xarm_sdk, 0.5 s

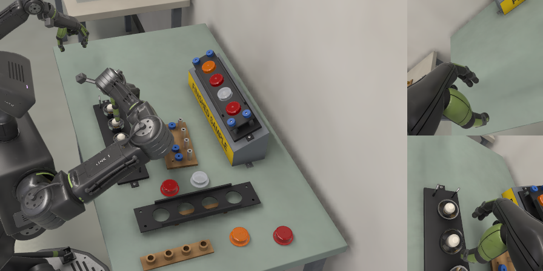R 398 118 93, 0 -1 -100, 73 68 -1, 69, tips 15 6 125, 23 88 126, 6 92 126, -10 40 66, -22 39 60. L 371 474 134, 1 1 -100, -100 4 -1, 62, tips 15 -8 124, 24 -85 125, 7 -85 125, -10 -40 66, -21 -39 60. Base. Camera -95 -1113 1261, 40 60 -70, 86 -51 5
right.set_servo_cartesian([398.2, 118.2, 93.5, -179.3, 0.4, 132.8])
right.set_gripper_position(612)
right.move_thumb(14.9, 5.7, 124.8)
right.move_index(23.2, 88.1, 125.6)
right.move_middle(6.3, 91.7, 125.6)
right.move_ring(-9.9, 39.9, 65.9)
right.move_little(-21.5, 38.8, 59.8)
left.set_servo_cartesian([370.7, 473.9, 133.7, -179.5, 0.3, -92.6])
left.set_gripper_position(550)
left.move_thumb(14.5, -8.1, 124.3)
left.move_index(23.8, -85.2, 125.5)
left.move_middle(6.6, -85.4, 125.1)
left.move_ring(-10.1, -40.5, 66.2)
left.move_little(-20.9, -39.5, 59.7)
base.move(0.0, 0.0, 0.0)

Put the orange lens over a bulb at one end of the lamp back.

right.set_servo_cartesian([419.8, -4.3, 97.6, -179.9, 0.5, 118.8])
right.set_gripper_position(382)
right.move_thumb(15.5, 19.0, 124.3)
right.move_index(23.2, 80.1, 125.6)
right.move_middle(6.3, 79.7, 125.1)
right.move_ring(-9.9, 40.4, 64.8)
right.move_little(-20.9, 39.4, 58.8)
left.set_servo_cartesian([370.6, 474.1, 133.4, -179.5, 0.3, -92.6])
left.set_gripper_position(551)
left.move_thumb(14.6, -8.2, 124.4)
left.move_index(23.8, -85.6, 125.5)
left.move_middle(6.6, -86.0, 125.1)
left.move_little(-21.3, -39.5, 58.9)
base.move(-0.1, 0.1, 0.0)
